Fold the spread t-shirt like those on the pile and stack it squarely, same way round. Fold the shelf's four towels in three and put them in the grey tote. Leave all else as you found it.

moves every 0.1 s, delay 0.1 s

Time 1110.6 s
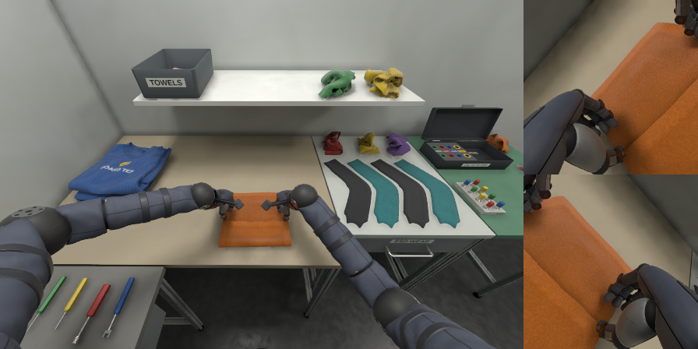C543 R522657365501600496478505597027t515526624i521568625m504567625r487568622l472569609e572625278 L470657366499600495475495403026t515474624i521433625m504432625r487432622l473430609e401583300 E500543

R501493527e498485521 L499494526502499499500
R501495528501501501500e493486519 L500495527
R500496528502501500500 L499496527501499500500
R500496528 L499496527
R500497525 L499498524502500500500
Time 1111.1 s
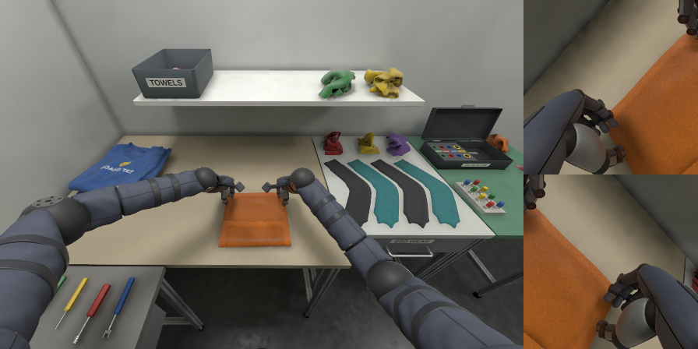C543 R523655380500600498480502598027t515526624i521568625m504567625r487568622l472569609e570617289 L470654381500600498476498403026t515474624i521433625m504432625r487432622l473430609e408582305 E500543

R501498522501500500500 L499498521
R500499516502500501500 L499499516
R501500511 L500499511e508497504
L500500505501499500500e504497503
R500499501
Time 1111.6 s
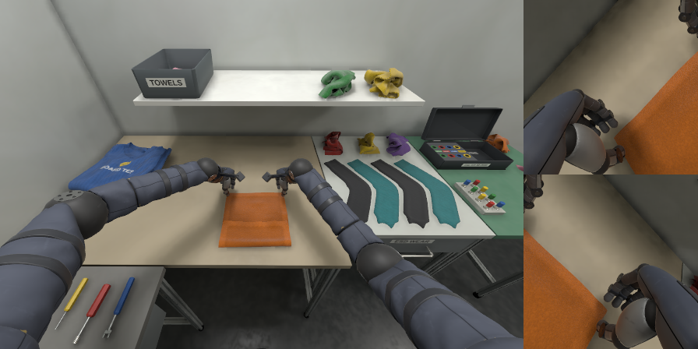C543 R523654390500600500480500598027t515526624i521568625m504567625r487568622l472569609e565612296 L470654391500600499476499403026t515474624i521433625m504432625r487432622l473430609e415581308 E500543

hold
L499499500
hold
hold
R500502500 L500502500
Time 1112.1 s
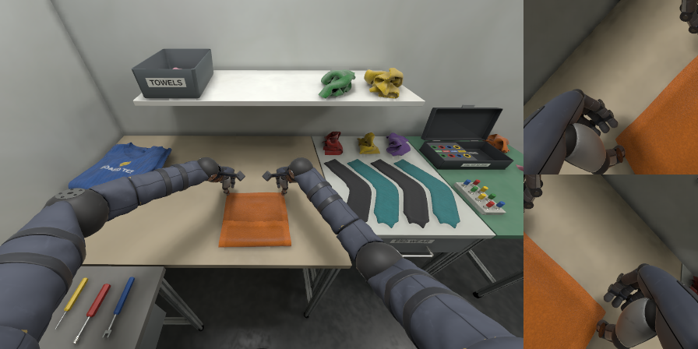C543 R523653391500600500480500598027t515526624i521568625m504567625r487568622l472569609e565612296 L470653392500600500477500403026t515474624i521433625m504432625r487432622l473430609e415581308 E500543

R500504501 L500504500
R499507501 L500507501
R499509502 L499510501
R500512501 L499512501
R500513501 L499513500
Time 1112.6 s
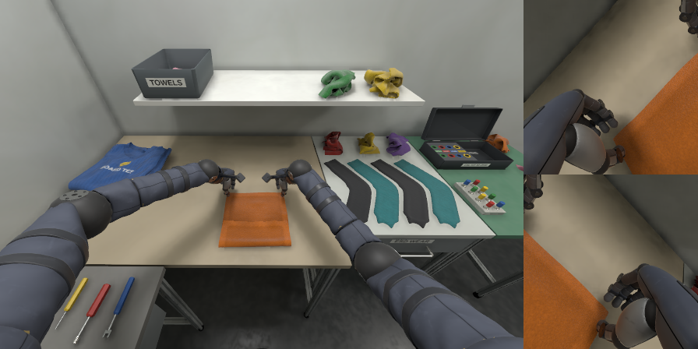C543 R523656391500600500480500598027t515526624i521568625m504567625r487568622l472569609e564612296 L470656392500600500477500403026t515474624i521433625m504432625r487432622l473430609e416582308 E500543

R500512500 L500512500
R500510500 L500510500
R500508500 L500507500
R500505500 L500505500
Rt500503500i500499500r500496500l500496500
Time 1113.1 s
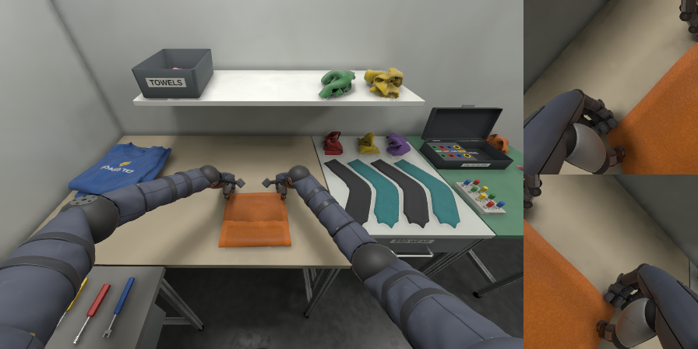C543 R523662392500600500480500598027t515526624i521568625m504567625r487568622l472569609e563612295 L469662392500600500477500403026t515474624i521433625m504432625r487432622l473430609e418586308 E500543

R500502500t501509499i500497500m500498500
Rt501513497i500494499m500497499
R500502500m500496499r500497500l500498500 Lt500497499i500501500r500505500l500505500
Rt500504499r500497500l500497500 Lt501493499i500503500m500501500
Rt500499501i500499500m500499500 Lt501490498i500504499m500502500
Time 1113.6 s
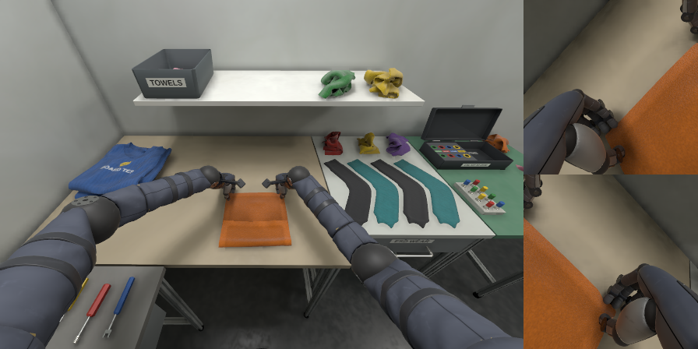C543 R523663392500600500479500598015t516535622i521564625m504565624r487564622l472566609e563612296 L470662393500600500477500403026t515474624i521433625m504432625r487432622l473430609e419586308 E500543

Rt501507498i500495499m500497500 Lt502482495i500509498m500505499
Rt502520492i499489496m500493498r500499500l500499500 Lt503473489i499515495m501508498r500501500l500502500
Rt503525488i499486495m501491497r500498500l500499500 Lt503474488i499515495m501508497r500502500
Ri499488496m501492498r500497500l500498500 Lt502481491i499513496m500507498r500503500l500503500
Ri500487496l500498500 Lt502481491m500505499r500503500l500503500
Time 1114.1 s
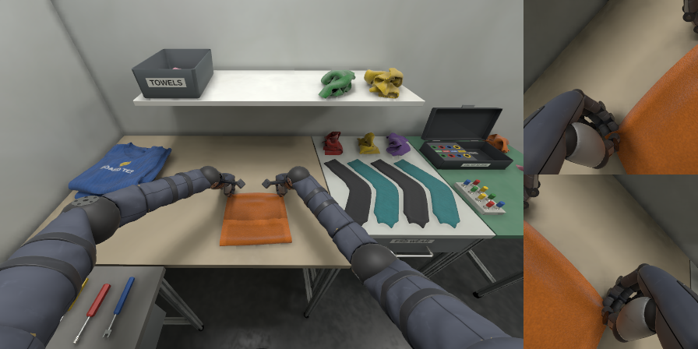C543 R523663392500600500480500598000t517546619i520559623m504560623r487560622l472562609e563612296 L470663392500600500477500403002t516457620i520440623m505440623r487438622l473436609e419586308 E500543

Rt501515493m500493498r500498500l500497500 Lt502480490i500515495r500503500l500503500
Rt501514493i500487495m500492497r500498500l500497500 Lt503479490i500516495m500505499r500503500l500503500
Rt501515493i499487495r500497500l500497500 Lt503478489i500517494m500505498r500503500l500503500
Rt501515492i499486495m500491497r500497500l500497500 Lm500506498
Rt501516492 Lt502477488i499518493m500506498r500503500l500503500
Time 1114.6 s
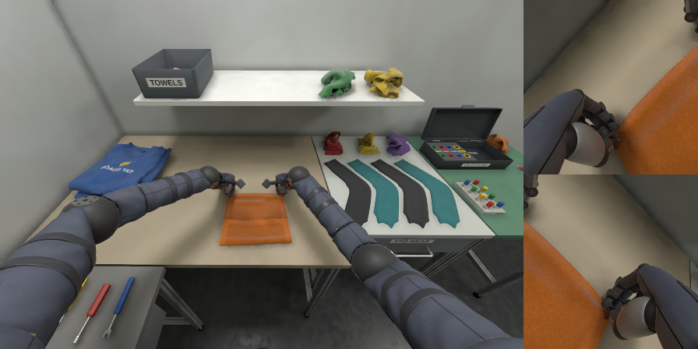C543 R523663392500600500480500598000t518550618i521557624m504559624r487557622l472558609e563612296 L470662392500600500477500403000t517456621i521440625m504443623r487442622l473440609e419586308 E500543

Ri499485494r500498500
Rt501517491i499484493m501491496l501498500 Li499519493
Rr500498500 Lm501506498
Rm501490496 Lt503476488l500501500
Li499519493r500501500
Rt501518490 Li499520492m500506497l500501500
R500499500i498484493 Lt502475487m500507497r500502500l500501500
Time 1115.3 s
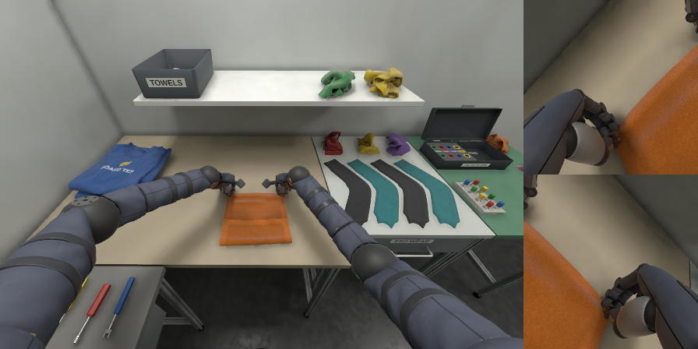C543 R523663392500600500480500598000t518550619i522557624m504557625r487553622l473555609e563612296 L470662393500600500477500403000t517456621i521440625m505444624r487446622l473444609e419586308 E500543

R500495500l500499500 Ll500501500
R500491500r500499500
R500489500i499483493 Ll500501500
R500492500m501491496
R500496500t502517491 Li497520492
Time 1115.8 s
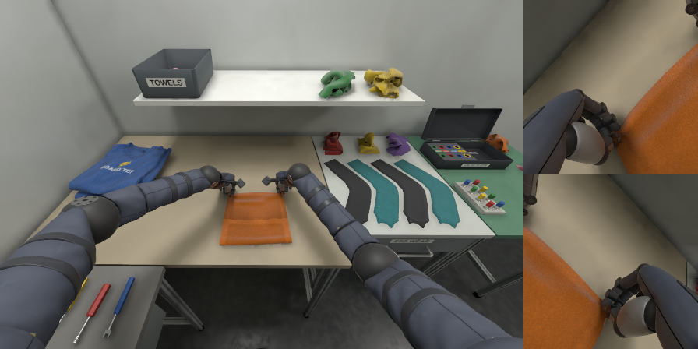C543 R523659391500600500480500598000t517552618i522557625m504556625r487552622l473554609e563612296 L470662392500600500477500403000t517456622i523441625m504444624r487447622l472445609e418586308 E500543

hold
Ri496483493r500499500l500499500 Lm500507497
Rt502516491m500496498 Lt504475486i500521492
Rt498487506i498499500m499503502r500498500l500498501
Rt499475506i500508500m500509501r500513500l499513501 Lt504474486m501507497
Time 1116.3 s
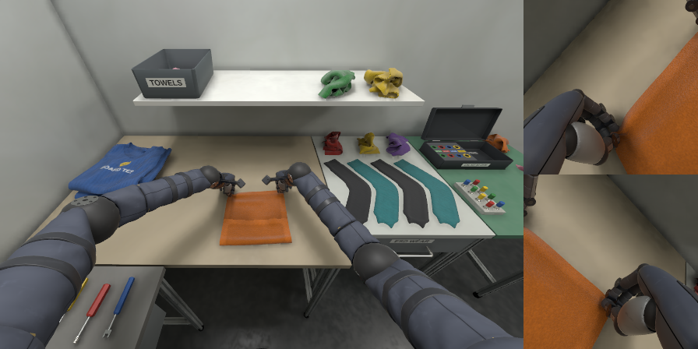C543 R523658391500600500480500598000t516553618i521558625m504551623r487551622l473553609e564612296 L469662393500600500477500403000t516456622i522441626m504445624r487447622l472446609e418586308 E500543

Rt499472506i500512500m500515502r500519500l499516500 Lr500501500l500501500
Rt499477503l500515500
Rm500512501 Lm500508496
Rr500504500l501506500
hold
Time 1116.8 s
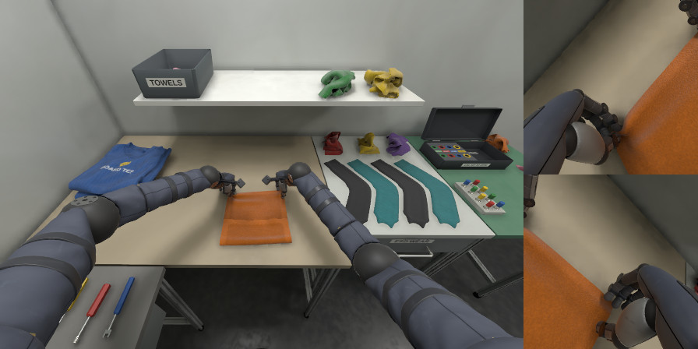C543 R523658391500600500480500598029t515524625i521570626m504567625r487569622l472569610e564612296 L469662393500600500477500403000t517455622i524442626m504444624r487448622l472447609e418586308 E500543

Lt503474486
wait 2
R500500501500501500500
R499501502500502500500
R498503503500504500500
R498505503500505500500
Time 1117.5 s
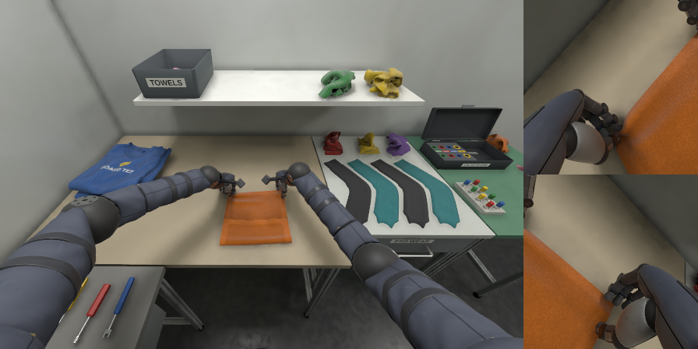C543 R523658392500600500481500598032t515524625i521570626m504570625r487571622l473573609e563612296 L469662393500600500477500403000t517455622i524442626m504444624r487448622l473447609e418586308 E500543

R498507502500504500500
R499509501
R500509501500501500500
R501508501
hold
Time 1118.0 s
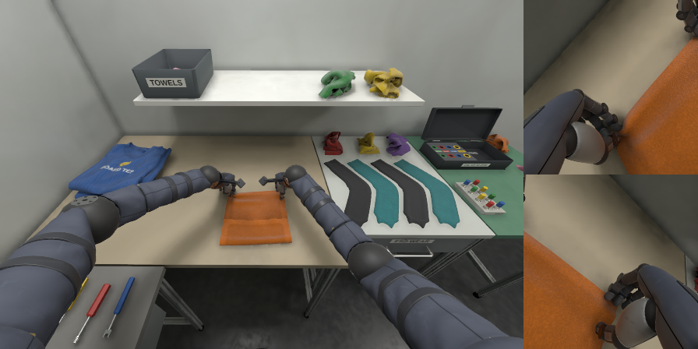C543 R522662393500600500487500599032t515524625i521570626m504570625r487571622l473573609e560612296 L469662393500600500477500403000t517455622i524442626m504444624r487448622l473447609e418586308 E500543

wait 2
Ri500501500m500500501
Rt500507500i500495500m500496501r500495500l500496500
hold
Ri500495500m500495500r500495500l500496500
Rt500506500i500494500m500494500r500495500l500495500
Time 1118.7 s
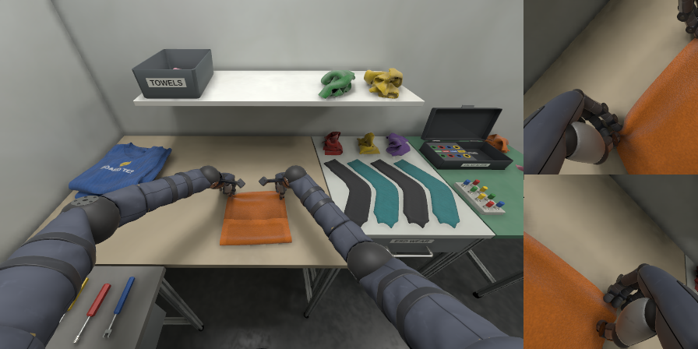C543 R522662393500600500487500599026t515526625i521567626m504567626r487567622l473570609e560612297 L470662393500600500477500403000t516455622i524442626m504444624r487448622l473447609e419586309 E500543

Rt500505500i500495500m500494500r500495500l500495500
Rt500506500i500494500m500494500r500495500l500495500
Rt500506500i500494500m500494500r500495500l500494500
Rt500506500i500494500m500494500r500495500l500494500
Rt500507500i500494500m500494500r500495500l500494500
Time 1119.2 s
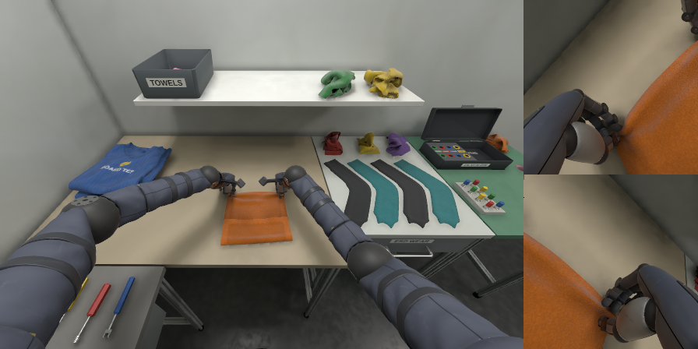C543 R522662393500600500487500599010t515534625i521558626m504558626r487560622l472562610e560612297 L470662393500600500477500403000t516455622i524442626m504444624r487448622l473447609e418586309 E500543

Rt500507499i500494499m500494499r500494500l500494500
Rt501508499i500493499m500494499r500494500l500494500
Ri500493499m500494499r500494500l500494500
Rt501504499r500494500l500494500
Rt500506498i499497499m500498499r500495500l500495500
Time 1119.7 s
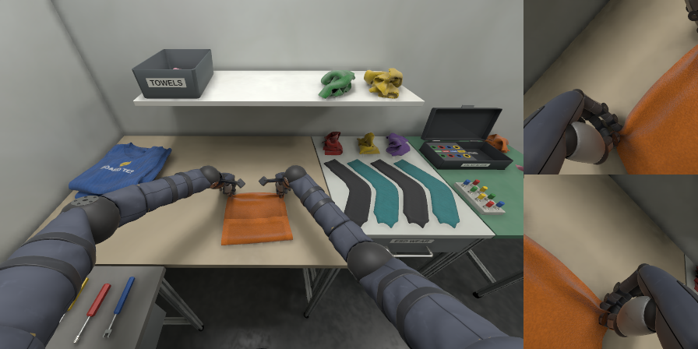C543 R522662393500600500487499599001t515536626i522553626m504552626r487551622l472553610e560612297 L469662393500600500477500403000t516455622i524442626m504444624r487448622l473447609e418586309 E500543

R500505499t502520493i498490496m500495497
Rt503533486i498484493m501492496
Rt505542479i498480490m501490494
hold
hold
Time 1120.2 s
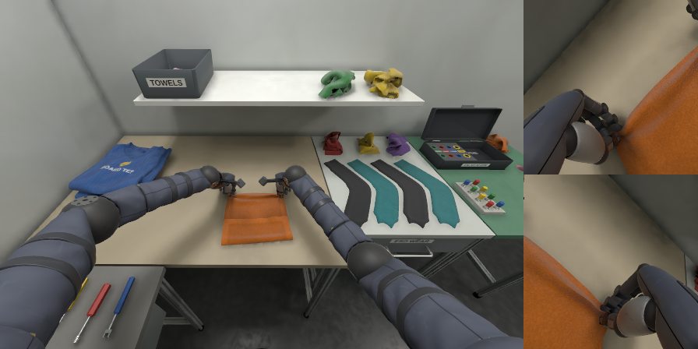C543 R522662393500600500487499599000t514537625i521551626m504551625r487547622l472549610e560612297 L470662393500600500477500403000t516455622i524442626m504444624r487448622l473447609e418586309 E500543

hold
Rt505539480
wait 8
R500501500 L500499500
R500497499501499500500 L500496499501499500500
R500492498502497500500 L500490498502499500500
R501487496503496500500 L501485496503498499500m501508497r500501500
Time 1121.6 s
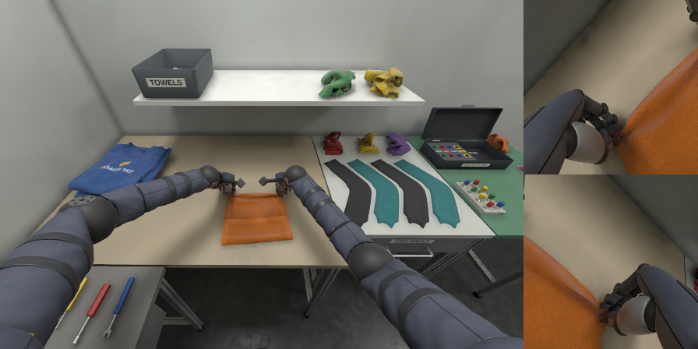C543 R522661392500600501486499599000t515539625i522553626m504551625r487547622l472549610e561612295 L469661392500600501478501402000t516454621i525442626m504445624r487448622l473447609e418585308 E500543

R501484495504496501500 L501483494504498499500
R501486495504496501500 L501486494504499499500
R501491496503496501500 L501490495503499499500i495520491l500501500
R501495497 L500494497t503474486
R500498499501499500500 L500497498
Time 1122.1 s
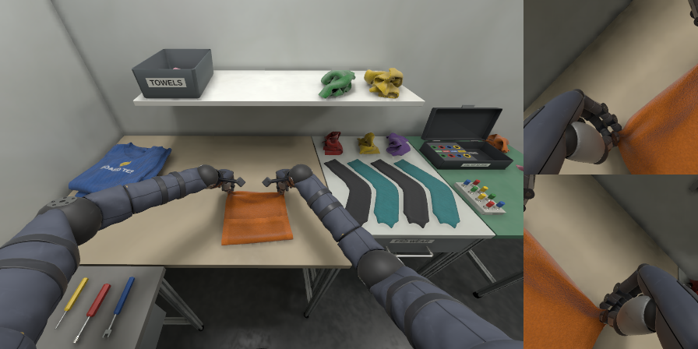C543 R522655391498600507479493598000t515540625i522553626m504551625r487547622l472549610e566615293 L470654390502600507481507402000t516454621i524442626m504446624r487449622l472447609e411584306 E500543

hold
Li499522491
R501500500 Lm501508496
hold
hold
R501496497501499500500 L500497497502500500500r500501500
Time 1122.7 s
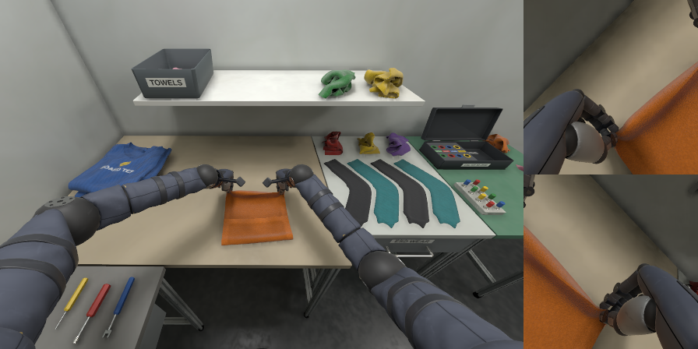C543 R522655390498600508478492597000t515540625i522553626m504551625r487547622l472549610e567615292 L470653389502600507481507402000t513454621i518441626m504446624r487449622l472448609e411583306 E500543

R501492494503499501500 L500492493503499500500e491496497
R501488489505498501500 L500486488505499499500e486494495
R501485486506497502500 L501482484507499499500e482498490
R502486483508497502500 L501483480508499499500e481503487
R502489480509497503500 L501487477509499498500e481506485
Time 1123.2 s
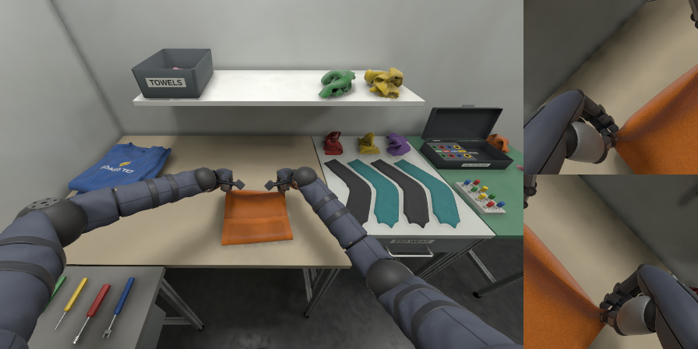C543 R522651387497599513476486596000t515540625i522553626m504551625r487547622l472549610e571618288 L470649386503599513482514403000t513454621i518441626m504446624r487450622l472448609e405582303 E500543

R501492479510497503500 L501491476509499498500
R501494479510498503500m501489495 L501494475509500499500
R501497478510499503500e515513473 L501496475509500499500
R501498478510499503500 L501497475509499498500
R501500478510499503500 L501499475509499498500
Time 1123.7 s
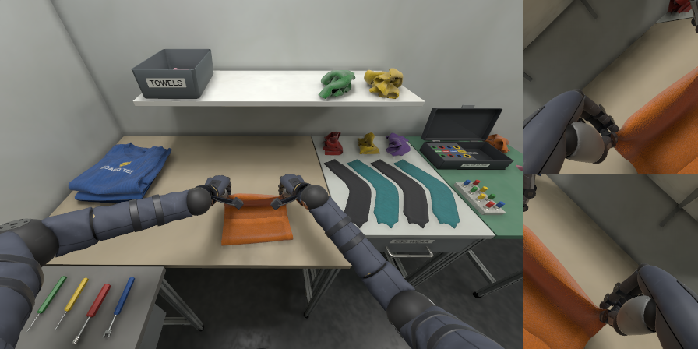C543 R523646376490594532473466590000t515540625i522553626m503551625r487547622l472549610e580626274 L471643373505595531484532407000t513453621i518441626m504446624r487450622l472448609e396587294 E500543

R501501479510499504500 L501501476509500499500
R502504481510500504500 L501505477509500499500e493511486
R502508482510500503500 L501509478509500499500
R501512481510500503500 L501513478509500499500
R502513481510500503500 L501515477509500498500
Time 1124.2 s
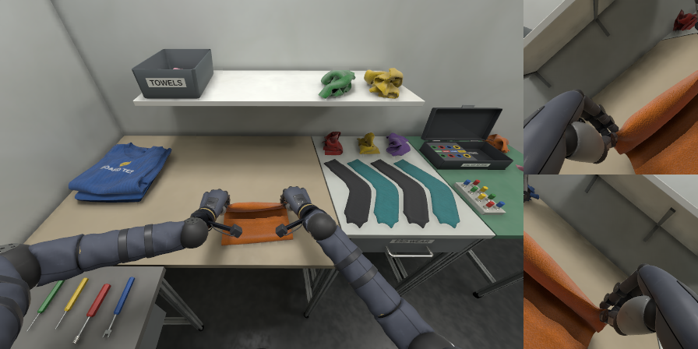C543 R523646367485587548474450583000t515540625i522553626m503551626r487547622l472549610e583632257 L471643362508589546486546413000t513453621i518441626m504446624r487450622l473448609e391594286 E500543

R502514481510500503500 L500516477509500498500
R502515481509500503500 L500517477508501499500
R501515482508500503500 L500518479508500499500
R501514484507500502500 L500518481507500499500e502513488
R501512488505500501500 L501514486505500499500
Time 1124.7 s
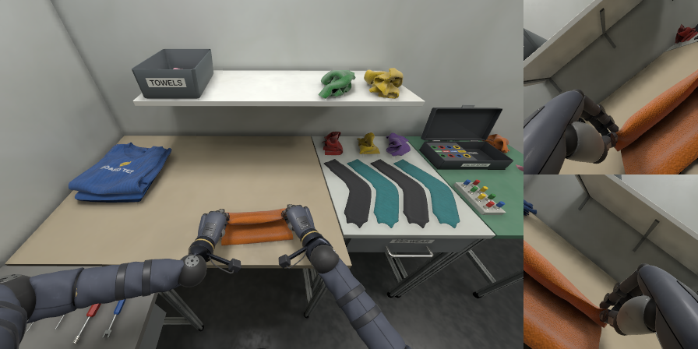C543 R524654356480575563478434571000t515541625i522554627m502551626r487547622l472549610e577637238 L471652349510579560487561422000t513453621i518441626m504445624r487450622l473448609e390604276 E500543

R501508492503500501500 L501509491504500500500
R501504497 L500505495502500500500
hold
R500500500
hold
